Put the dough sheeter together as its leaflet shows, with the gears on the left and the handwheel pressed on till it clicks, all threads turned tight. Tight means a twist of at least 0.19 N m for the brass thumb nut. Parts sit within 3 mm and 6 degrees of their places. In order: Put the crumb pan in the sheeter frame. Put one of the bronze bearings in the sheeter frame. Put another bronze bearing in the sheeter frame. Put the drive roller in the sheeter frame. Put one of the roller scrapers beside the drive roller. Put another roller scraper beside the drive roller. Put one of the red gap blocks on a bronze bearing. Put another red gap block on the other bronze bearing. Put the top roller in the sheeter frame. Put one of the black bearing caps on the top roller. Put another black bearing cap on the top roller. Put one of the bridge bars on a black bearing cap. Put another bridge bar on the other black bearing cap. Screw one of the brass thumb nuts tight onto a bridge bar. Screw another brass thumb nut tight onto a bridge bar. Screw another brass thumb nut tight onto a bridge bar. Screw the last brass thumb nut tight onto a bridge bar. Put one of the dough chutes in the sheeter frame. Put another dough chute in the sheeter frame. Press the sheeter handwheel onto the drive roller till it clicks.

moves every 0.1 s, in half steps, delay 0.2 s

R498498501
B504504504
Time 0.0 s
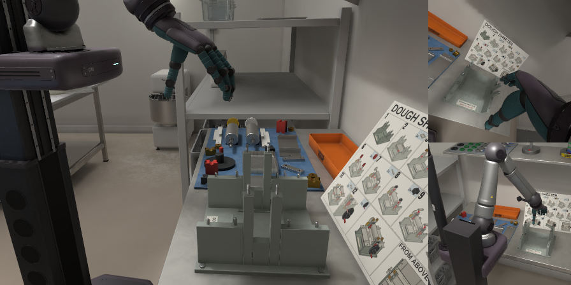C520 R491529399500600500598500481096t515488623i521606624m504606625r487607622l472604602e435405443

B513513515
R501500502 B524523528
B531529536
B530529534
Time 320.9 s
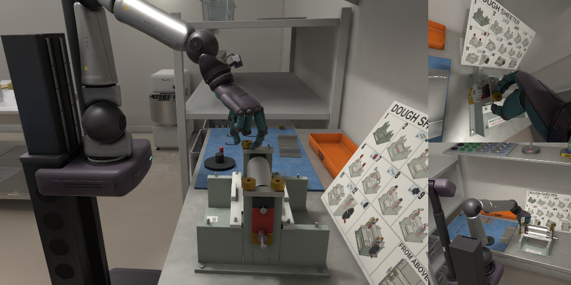C520 R516563426499600500584501446033t515523625i524571625m506571625r490541561l478540555e420475474

R501498496499420498500r500501503l500500502
R499498498499414498500r500500502l500500501
R500500500500396500500r500500502
R500498500502382499500
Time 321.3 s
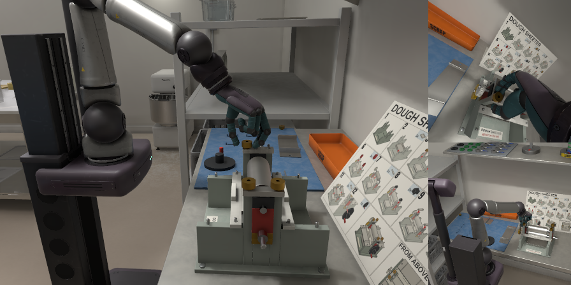C520 R517563426499600500599501489031t515524624i524570625m507570625r490540565l479539559e420475466

R499498498501370498500e515530338
R497498497501368498500
R497498497501366498500
R498500499500366500500
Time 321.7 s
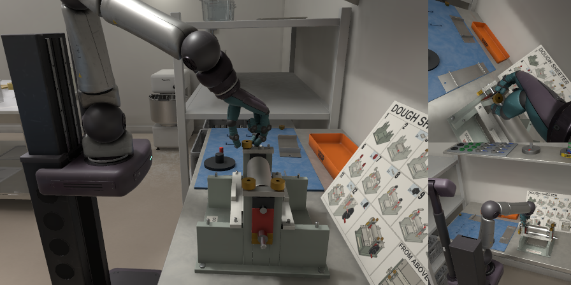C520 R517563426500600500588501548031t515524624i524570625m507570625r490540566l479539559e422477450

R498500499501366502500
R498500499499382502500
R499500496499422502500
hold
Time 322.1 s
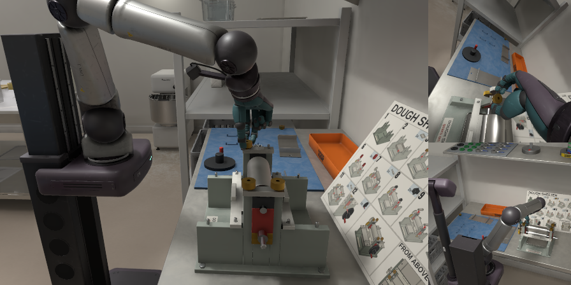C520 R517563426501600500530500595031t515524624i524570625m507570625r490540566l479539559e429487425

hold
hold
hold
R498500501500500500500t500503500i500497500m500496500
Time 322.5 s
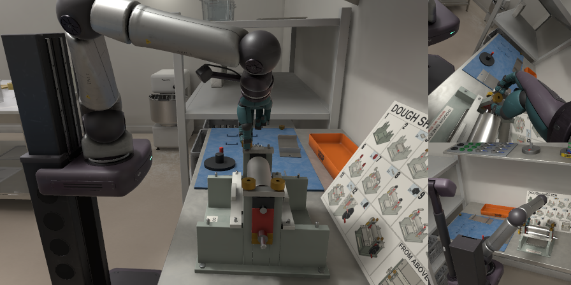C520 R517563425500600500506500600031t515524624i524570625m507570625r490540566l479539559e436492418

Rt500511500i500488500m500488500
Rt500511500
R499498502500506500500t500503499i500498499m500498499
R498498501500532500500t501512496i499497498m499496497r500500498l500500499
R498498501500560500500t502522491i498492496m499491494r500500497l501500497
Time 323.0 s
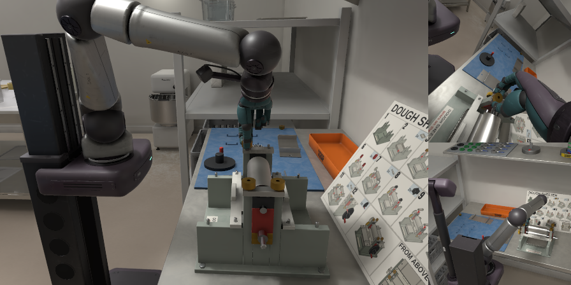C520 R517563425500600500506500600018t515529625i524562626m507563627r490540566l479539559e436493418

R496498501499584498500t503528489i498488496m499488494r500500497
R497498503499592498500m499487494r500500497l501501497
R499496502499596498500t506527489i498488496m499486494r500500497
R501498502500592500500m500485494r500500497l500500498
